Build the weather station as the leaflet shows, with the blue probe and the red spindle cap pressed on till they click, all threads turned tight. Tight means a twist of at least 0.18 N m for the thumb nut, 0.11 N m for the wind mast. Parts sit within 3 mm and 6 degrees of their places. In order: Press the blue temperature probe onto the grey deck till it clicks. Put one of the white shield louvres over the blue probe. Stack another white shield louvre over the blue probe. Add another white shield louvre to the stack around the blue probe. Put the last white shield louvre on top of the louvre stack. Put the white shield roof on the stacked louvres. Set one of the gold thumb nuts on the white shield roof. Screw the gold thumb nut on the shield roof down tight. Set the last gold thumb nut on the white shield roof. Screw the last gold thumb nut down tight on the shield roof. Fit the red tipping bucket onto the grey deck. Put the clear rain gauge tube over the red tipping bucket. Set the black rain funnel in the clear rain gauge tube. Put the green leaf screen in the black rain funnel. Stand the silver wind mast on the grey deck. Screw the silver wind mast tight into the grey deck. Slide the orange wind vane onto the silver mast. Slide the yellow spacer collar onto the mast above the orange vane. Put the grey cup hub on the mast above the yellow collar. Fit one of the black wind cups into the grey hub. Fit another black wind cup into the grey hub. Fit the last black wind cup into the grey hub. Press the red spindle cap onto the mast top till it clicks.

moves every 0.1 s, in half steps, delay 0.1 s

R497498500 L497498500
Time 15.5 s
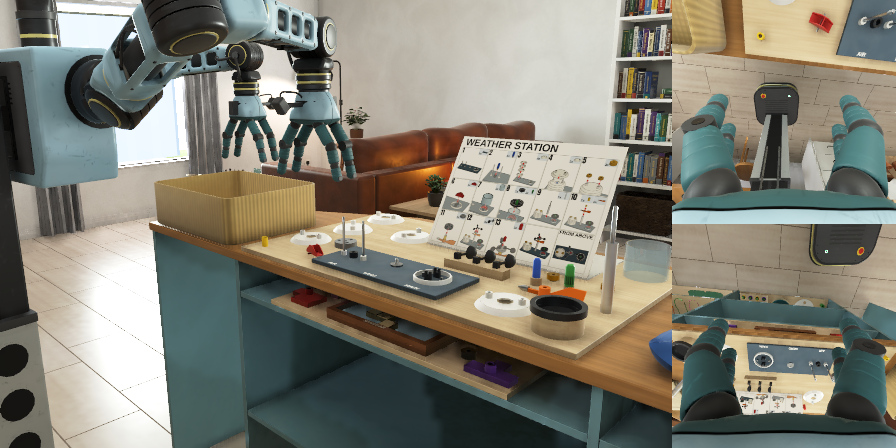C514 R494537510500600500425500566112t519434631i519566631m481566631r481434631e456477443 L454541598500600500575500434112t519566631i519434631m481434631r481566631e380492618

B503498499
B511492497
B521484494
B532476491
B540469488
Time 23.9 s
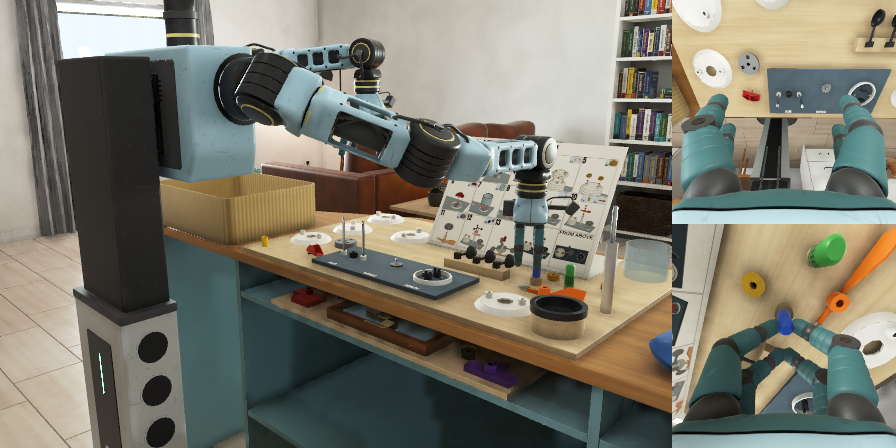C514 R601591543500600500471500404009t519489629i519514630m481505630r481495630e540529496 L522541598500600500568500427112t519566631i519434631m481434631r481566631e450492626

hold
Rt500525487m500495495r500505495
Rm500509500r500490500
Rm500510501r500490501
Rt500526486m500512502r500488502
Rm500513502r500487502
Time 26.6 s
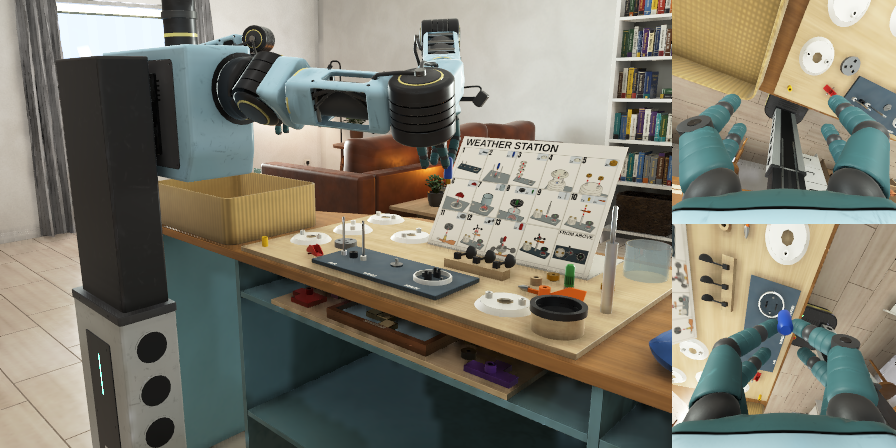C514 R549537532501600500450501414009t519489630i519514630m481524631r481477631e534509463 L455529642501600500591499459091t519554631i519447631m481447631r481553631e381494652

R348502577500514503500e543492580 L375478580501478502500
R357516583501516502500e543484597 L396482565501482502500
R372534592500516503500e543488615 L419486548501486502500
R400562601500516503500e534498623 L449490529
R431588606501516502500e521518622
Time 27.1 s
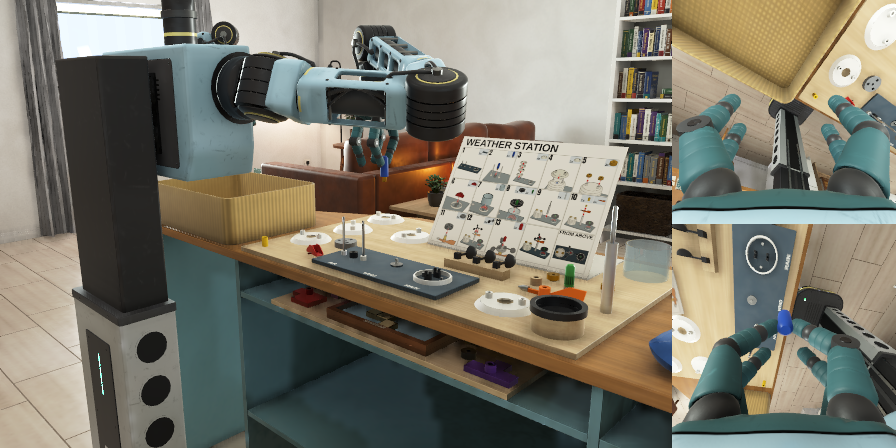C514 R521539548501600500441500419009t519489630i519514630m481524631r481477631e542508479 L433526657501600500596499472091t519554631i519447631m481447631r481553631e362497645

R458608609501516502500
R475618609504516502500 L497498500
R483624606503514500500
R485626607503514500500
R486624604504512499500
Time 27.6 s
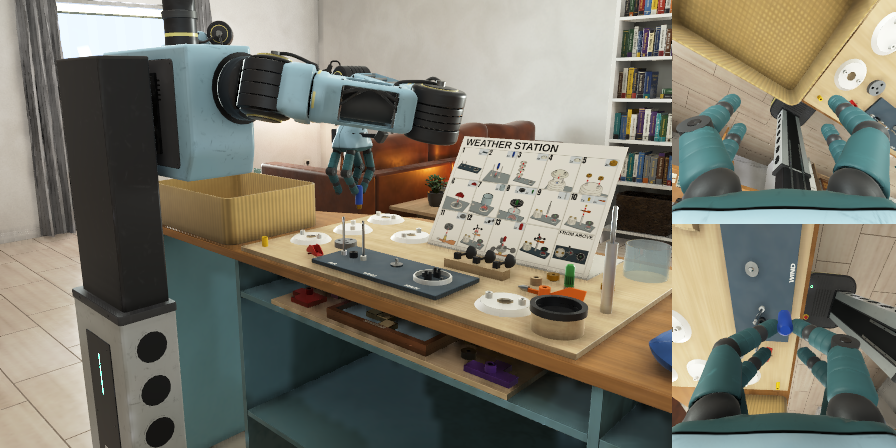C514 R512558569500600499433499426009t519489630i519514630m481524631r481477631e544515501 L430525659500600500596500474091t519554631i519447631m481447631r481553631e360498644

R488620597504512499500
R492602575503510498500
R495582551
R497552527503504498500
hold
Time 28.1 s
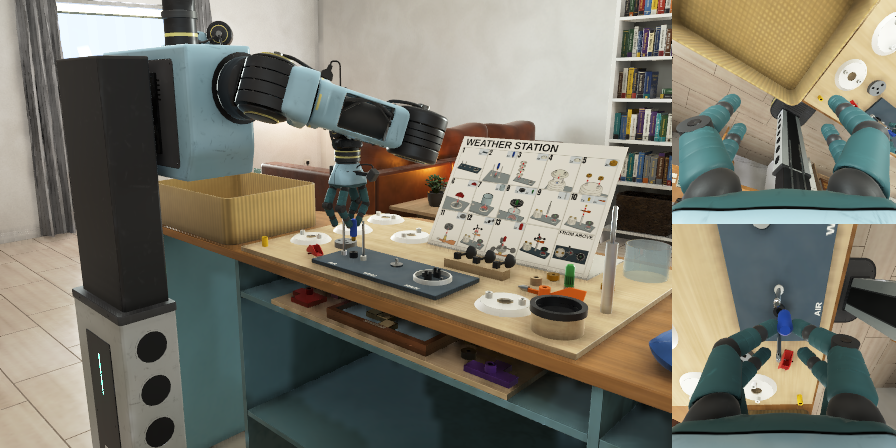C514 R510580587500600498428498431009t519489630i519514630m481524631r481477631e539525516 L430525659500600500596500474091t519554631i519447631m481447631r481553631e360498644

hold
hold
R499502498
hold
hold
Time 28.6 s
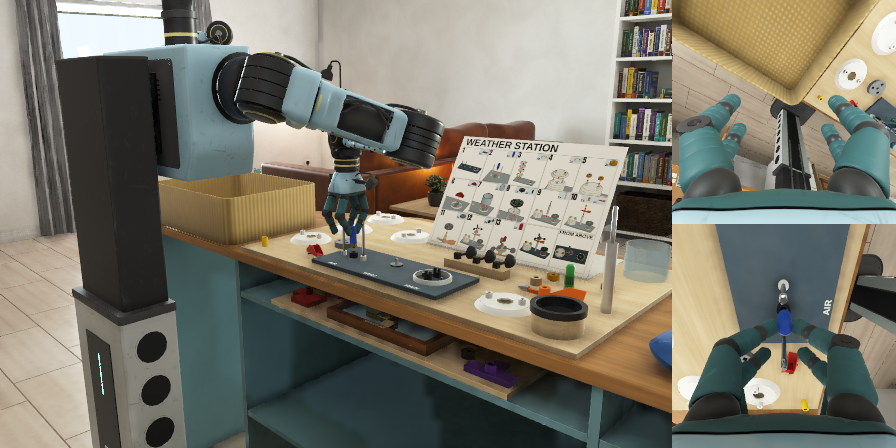C514 R510583588500600499427500432009t519489630i519514630m481524631r481477631e538526517 L430525659500600500596500474091t519554631i519447631m481447631r481553631e360498644

hold
L499498496
R502500496 L500498493
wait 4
R500500497
R499504498500500503500
R500508500
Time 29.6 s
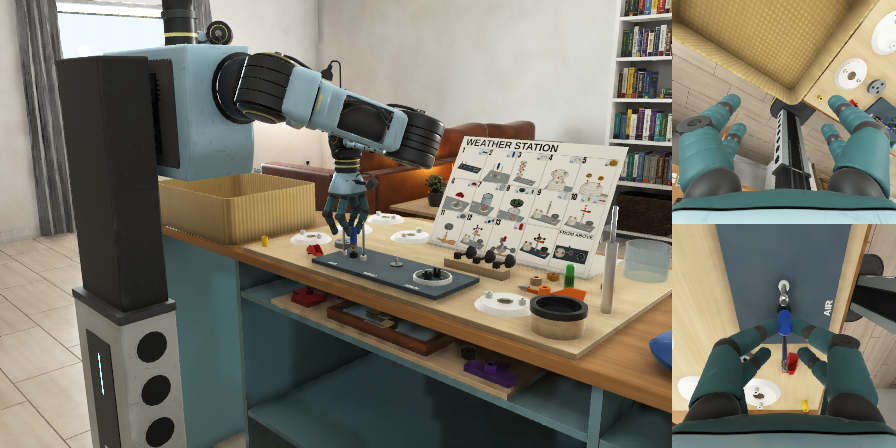C514 R510584588500600500427500432009t519489630i519514630m481524631r481477631e538526517 L430525659500600500596500474091t519554631i519447631m481447631r481553631e360498644

R500512500
R500514497500500500500
R500514497
R500514497
R500514497
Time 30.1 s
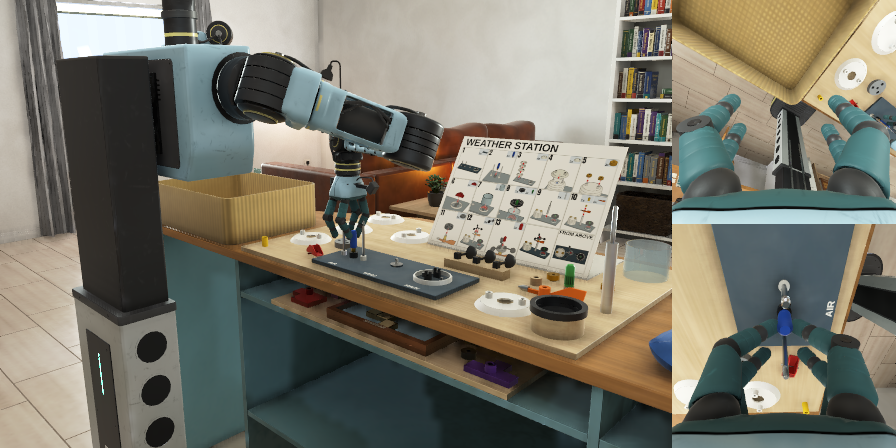C514 R510586589499600499427499432009t519489630i519514630m481524631r481477631e538527517 L430525659500600500596500474091t519554631i519447631m481447631r481553631e360498644

R500516497 L500498497
R500518497
R500520497
R500522497
R500522497
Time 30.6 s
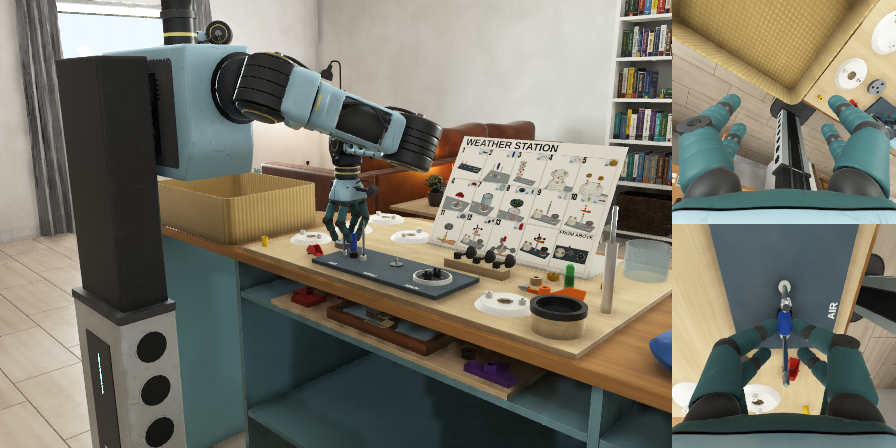C514 R510588589500600499427499432008t519489630i519513630m481524631r481477631e537528518 L430525659500600500596500474091t519554631i519447631m481447631r481553631e360497644

R500518497
L500498497
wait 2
R500506497
R500500497
R500496497
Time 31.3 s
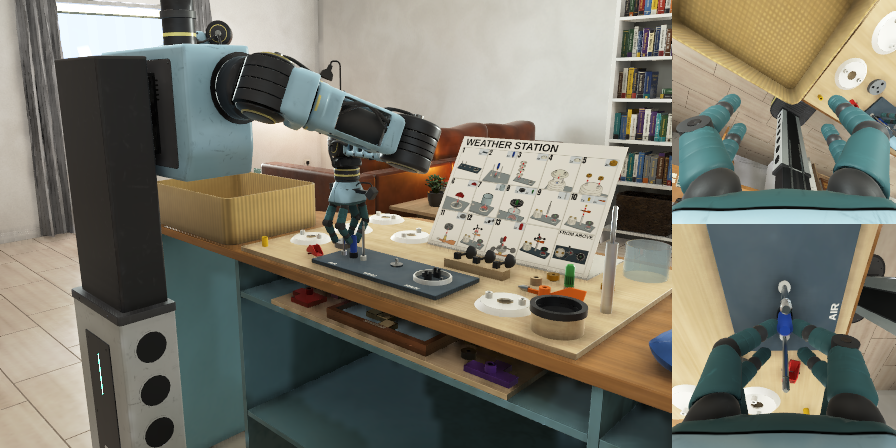C514 R510589589500600499427499432008t519489630i519513630m481524631r481477631e537528518 L430525659500600500596500474091t519554631i519447631m481447631r481553631e360497644

R500492497
hold
R499492496
hold
hold
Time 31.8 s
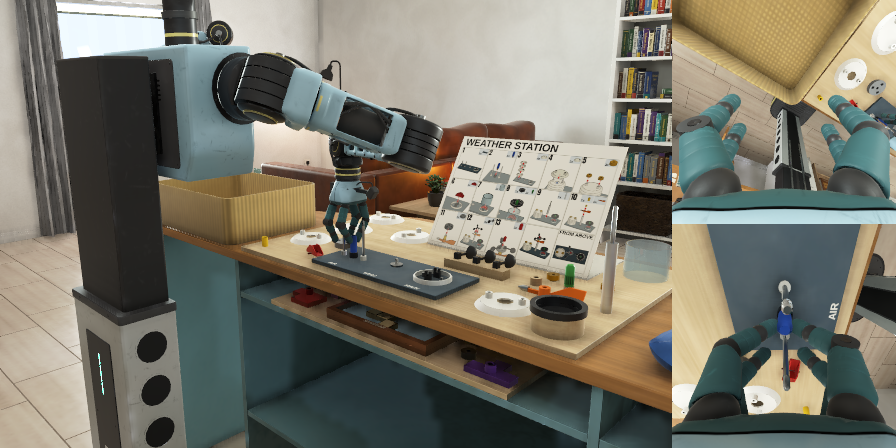C514 R510589589499600499427499432009t519488630i519513630m481524631r481477631e537528517 L430525659500600500596500474091t519554631i519447631m481447631r481553631e360498644

hold
Rt500514494i500476488
Rt500501500i500501500
Rt500498500i500502500m500502500r500498500
Rt500496500i500504500m500505500r500495500
Rt500486500i500511500m500511500r500490500
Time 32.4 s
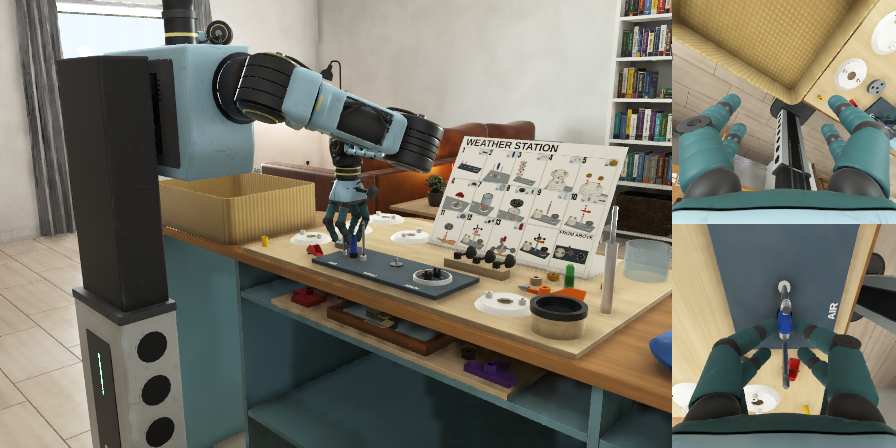C514 R510588589499600500427499432013t519487631i519516631m481524631r481476631e538528517 L430525659500600500596500474091t519554631i519447631m481447631r481553631e360498644

Rt500472500i500524500m500521500r500479500
Rt500466500i500533500m500530500r500470500
Rt500474500i500527500m500523500r500477500
Rm500511499r500489499
Rm500502499r500498499
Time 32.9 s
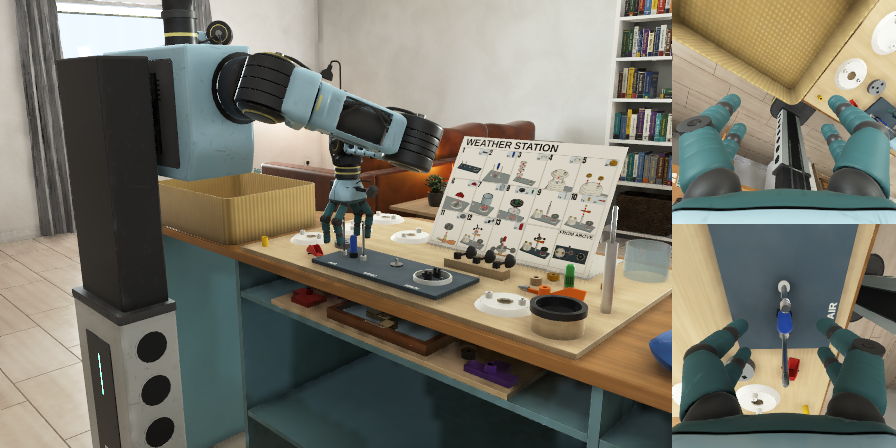C514 R510588588499600499427499432078t519451631i519546632m481552632r481448632e538528517 L430525659500600500596500474091t519554631i519447631m481447631r481553631e360498644

hold
Ri500502500
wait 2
R500498497
hold
R500482497
R500452497
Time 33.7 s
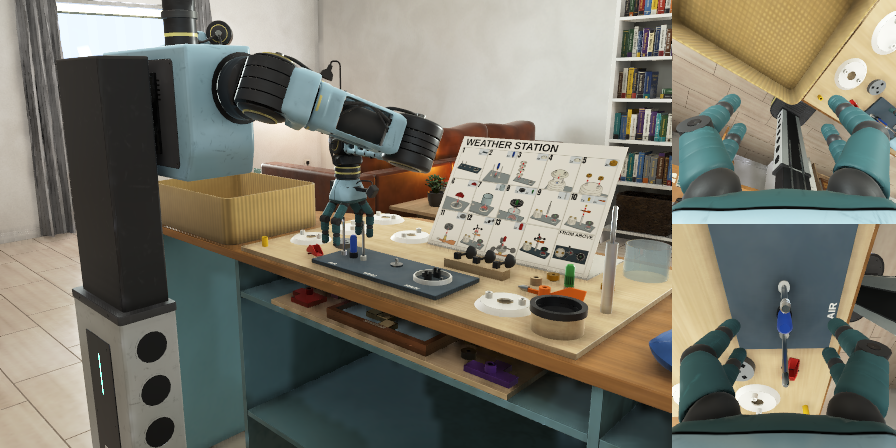C514 R510588588499600499427499432091t519447631i519554631m481554631r481447631e538528517 L430525659500600500596500474091t519554631i519447631m481447631r481553631e360498644

R511422487501506502500
R529404469501516502500
R556420440504530502500
R584452411506546505500
R606486387509558506500
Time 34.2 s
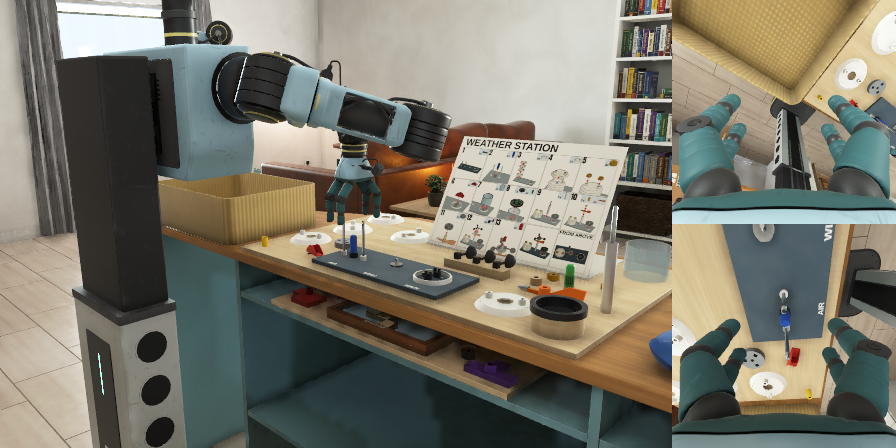C514 R515574584499600501421500439091t519447631i519554631m481554631r481447631e540523513 L430525659500600500596500474091t519554631i519447631m481447631r481553631e360498644

R618506376509564506500
R623514373510568503500
R620516372510568503500
R620516372508568501500
R620516372510568500500
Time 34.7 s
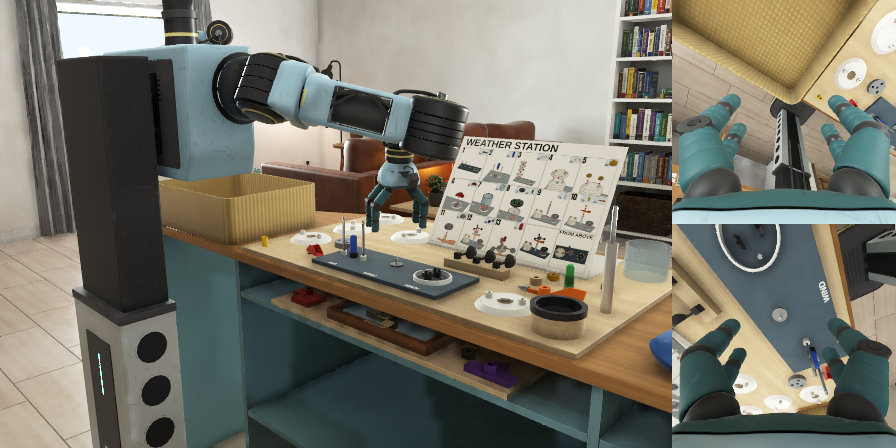C514 R538575561497599510402499478091t519447631i519554631m481554631r481447631e541518482 L430525658500600500596500474091t519554631i519447631m481447631r481553631e360498644

R620514372512568499500
R620516372510568497500
R620514372510566497500
R620514375509566496500
R618518376510566493500
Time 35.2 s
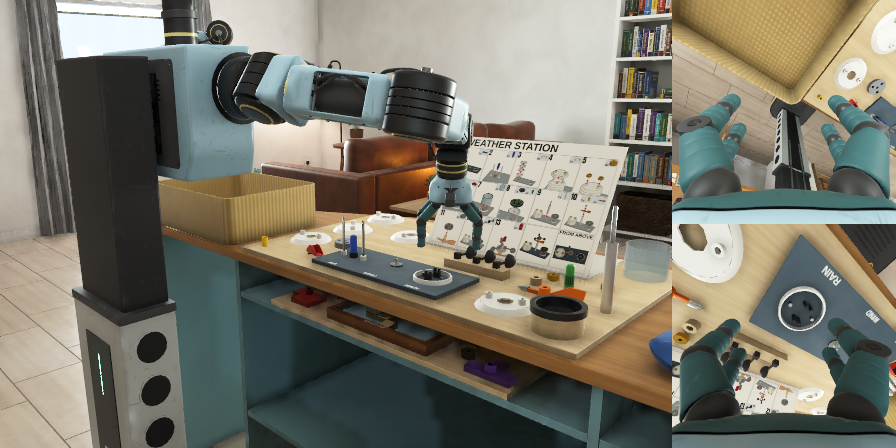C514 R562578537503598517403499523091t519447631i519554631m481554631r481447631e532509460 L430525658500600500596500474091t519554631i519447631m481447631r481553631e360498644

R613522380510562493500
R597530396507554493500
R572536422505542494500
R544534451502528496500
R521524475
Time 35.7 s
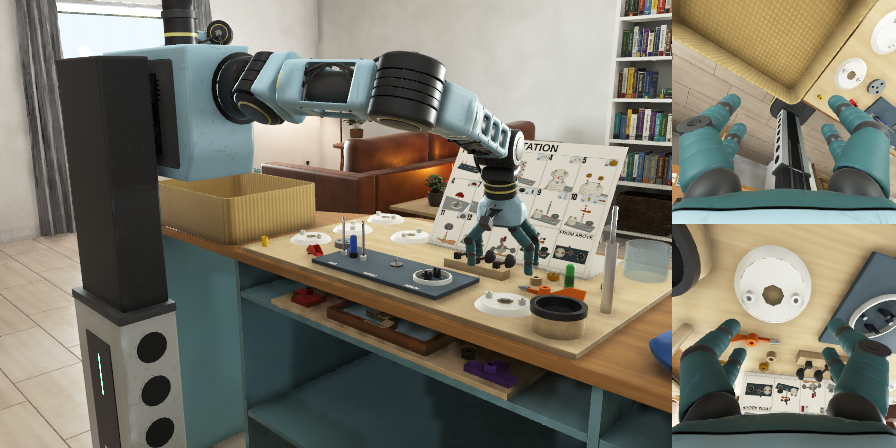C514 R581583518512597520417499555091t519447631i519554631m481554631r481447631e527504453 L430525658500600500596500474091t519554631i519447631m481447631r481553631e360498644

hold
hold
hold
R497500500
hold
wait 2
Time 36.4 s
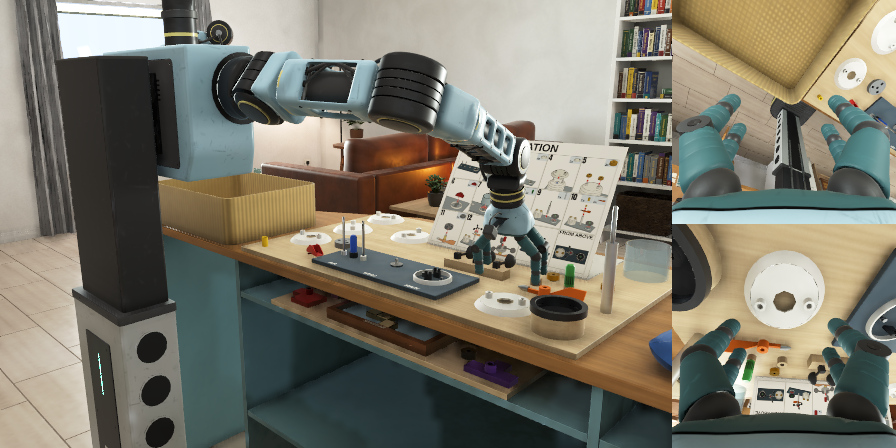C514 R584586515514597519420500561091t519447631i519554631m481554631r481447631e527504453 L430525658500600500596500474091t519554631i519447631m481447631r481553631e360498644

R497498502
hold
hold
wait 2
R497522500502502499500
R499546498
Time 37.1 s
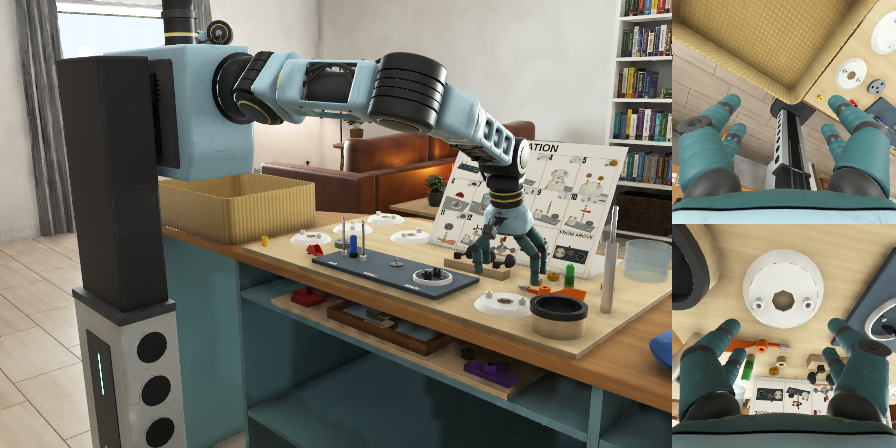C514 R584586516514597519420500561091t519447631i519554631m481554631r481447631e527504453 L430525658500600500596500474091t519554631i519447631m481447631r481553631e360498644

R499560498
R499558498
R499540498
R497522500
R497508500
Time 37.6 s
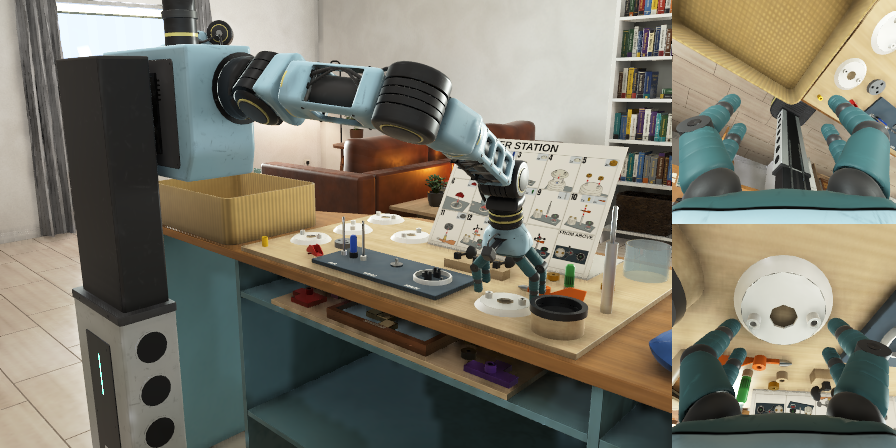C514 R584596516515597519421500561091t519447631i519554631m481554631r481447631e529508455 L430525658500600500596500474091t519554631i519447631m481447631r481553631e360498644

hold
hold
hold
Rt500509500i500490500
hold
Ri500490500
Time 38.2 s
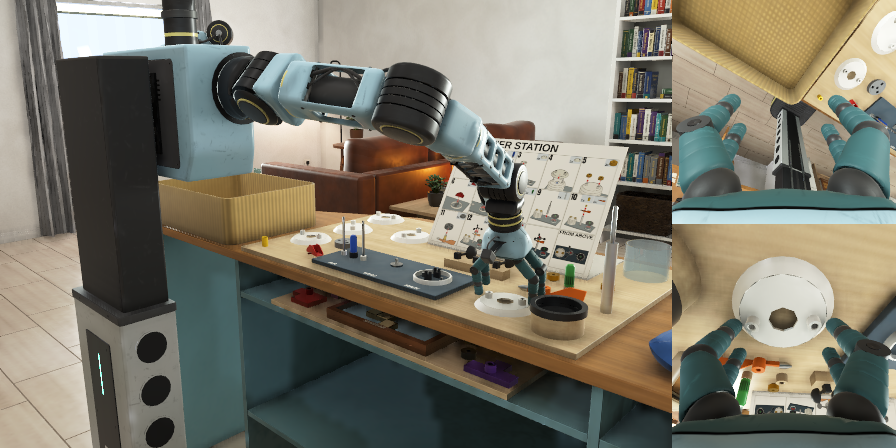C514 R584597516515597519421500561082t519451631i519549631m481554631r481447631e529508455 L430525658500600500596500474091t519554631i519447631m481447631r481553631e360498644

Ri500494500
Rt500503500i500492500
Rt500504499i500489499
Rt500506499i500488499
Rt500508499i500487499
Rt500510500i500486499
Rt500511500i500484499
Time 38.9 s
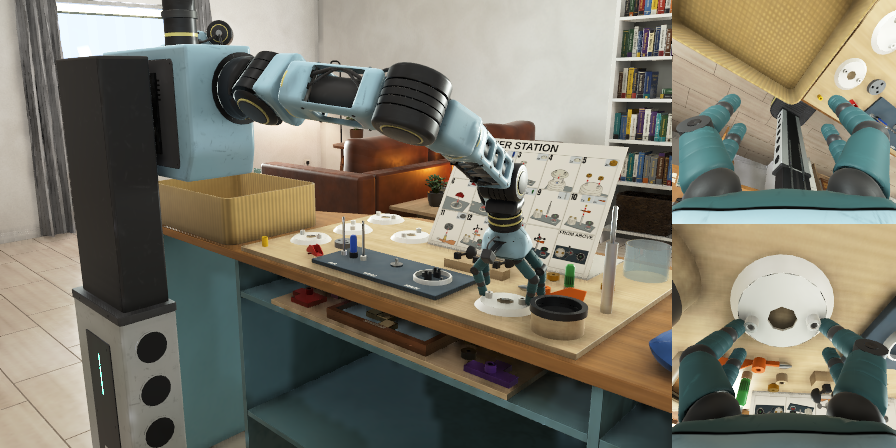C514 R584597516515597520421500561073t519454630i519543631m481554631r481447631e529508455 L430525658500600500596500474091t519554631i519447631m481447631r481553631e360498644

hold
hold
Rt500495501i500506501
Ri500515501
R497494500500498500500t500488501i500519500
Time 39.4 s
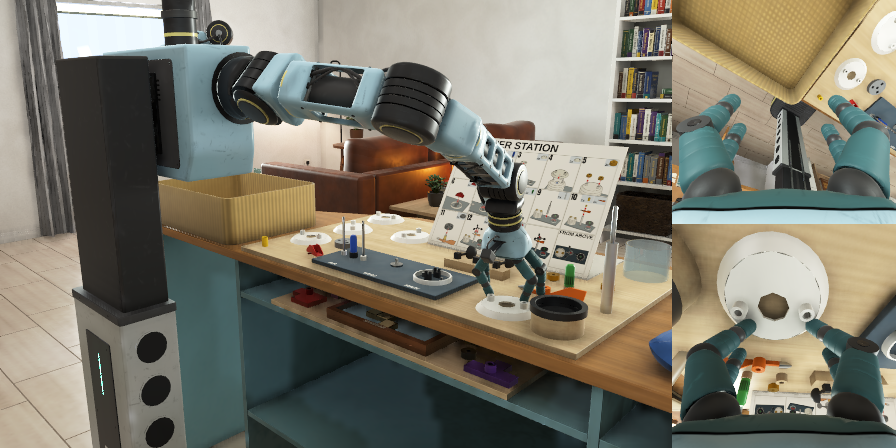C514 R584597516515597519421500561050t519464630i519530630m481554631r481447631e529508455 L430525658500600500596500474091t519554631i519447631m481447631r481553631e360497644

R495470503500492500500t500488499i500508499
R489442508500482500500t500492499i500499500
R487442509500480500500t500502500i500495500
Rt500507500
R492482503
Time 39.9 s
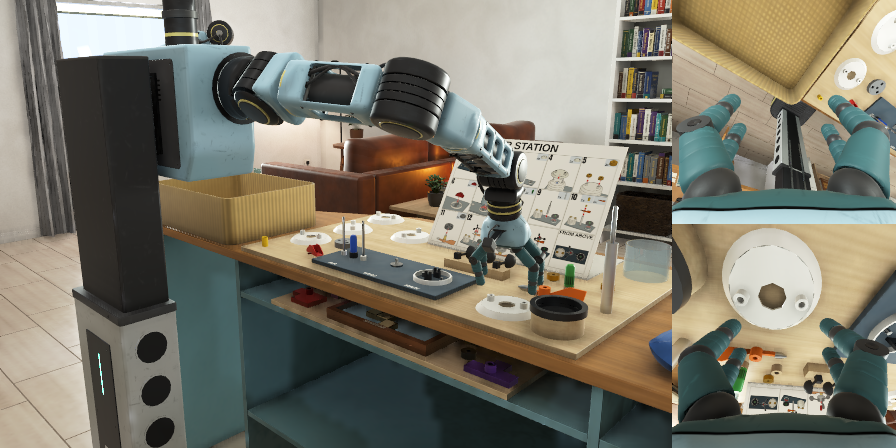C514 R583590517514597520417500556079t519449631i519544631m481554631r481447631e528506454 L430525658500600500596500474091t519554631i519447631m481447631r481553631e360497644

Rt500504500
hold
Rt500496500i500508500m500496500r500504500
Rt500493500i500510500m500498500r500502500
Ri500508500
